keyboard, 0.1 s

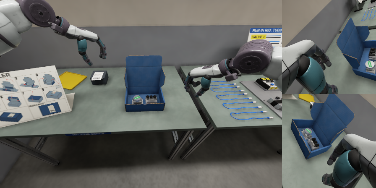R 267 374 401, 0 100 -1, -60 1 80, 16, tips 21 33 153, 23 83 155, 9 55 93. L -234 256 527, 6 100 8, -64 10 -76, 58, tips 21 -19 153, 30 -97 155, 5 -97 155. Base. Camera 584, 0 70 71, 100 0 0

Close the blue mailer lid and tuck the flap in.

R> x1 B 2 -7 0.6
